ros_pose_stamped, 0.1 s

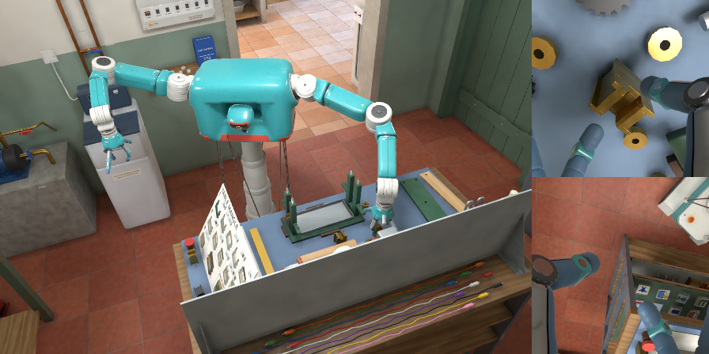R 329 -480 282, -1 0 -100, 9 100 0, 46, tips 0 -29 123, 96 0 109, 0 30 123, -96 0 109. L 452 576 67, 0 0 -100, 67 -74 0, 44, tips 0 29 123, 96 0 109, 0 -29 123, -96 0 109. Base. Camera 1501 369 1292, -72 -15 -67, -13 99 -8
right_pose: {position: {x: 0.3289, y: -0.4796, z: 0.2821}, orientation: {x: -0.043, y: -0.999, z: 0.000, w: 0.003}}
right_gripper: {position: 0.0458}
right_thumb: {thumb_x: 0.0000, thumb_y: -0.0294, thumb_z: 0.1232}
right_index: {index_x: 0.0959, index_y: 0.0000, index_z: 0.1089}
right_middle: {middle_x: 0.0000, middle_y: 0.0297, middle_z: 0.1233}
right_ring: {ring_x: -0.0959, ring_y: 0.0000, ring_z: 0.1089}
left_pose: {position: {x: 0.4520, y: 0.5758, z: 0.0671}, orientation: {x: -0.934, y: -0.358, z: 0.000, w: 0.001}}
left_gripper: {position: 0.0441}
left_thumb: {thumb_x: 0.0000, thumb_y: 0.0289, thumb_z: 0.1228}
left_index: {index_x: 0.0960, index_y: 0.0000, index_z: 0.1088}
left_middle: {middle_x: 0.0000, middle_y: -0.0286, middle_z: 0.1228}
left_ring: {ring_x: -0.0959, ring_y: 0.0000, ring_z: 0.1087}
base: {forward: 0.0000, left: 0.0000, turn_left: 0.000}

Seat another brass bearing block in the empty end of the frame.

right_pose: {position: {x: 0.3292, y: -0.4797, z: 0.2819}, orientation: {x: -0.043, y: -0.999, z: 0.000, w: 0.003}}
right_gripper: {position: 0.0465}
right_index: {index_x: 0.0966, index_y: 0.0000, index_z: 0.1085}
right_middle: {middle_x: 0.0000, middle_y: 0.0300, middle_z: 0.1227}
right_ring: {ring_x: -0.0966, ring_y: 0.0000, ring_z: 0.1085}
left_pose: {position: {x: 0.4529, y: 0.5748, z: 0.0622}, orientation: {x: -0.933, y: -0.361, z: -0.002, w: 0.002}}
left_gripper: {position: 0.0446}
left_thumb: {thumb_x: 0.0000, thumb_y: 0.0291, thumb_z: 0.1229}
left_index: {index_x: 0.0964, index_y: 0.0000, index_z: 0.1087}
left_middle: {middle_x: 0.0000, middle_y: -0.0289, middle_z: 0.1227}
left_ring: {ring_x: -0.0970, ring_y: 0.0000, ring_z: 0.1082}
base: {forward: 0.0000, left: 0.0000, turn_left: -0.001}
